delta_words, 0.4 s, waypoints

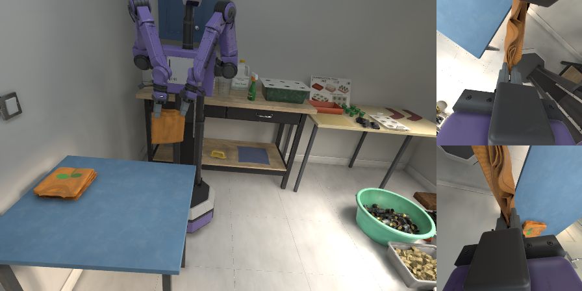R -272 467 1107, -13 98 -14, 44 -7 -90, 9. L -148 467 1167, -28 94 -21, -44 7 90, 7. Base. Camera 1507, 4 49 87, 100 -9 0

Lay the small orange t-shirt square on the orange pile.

R left 3 away 1 tipaway 0 close 2 L left 2 tipaway 0 close 2 B500500388
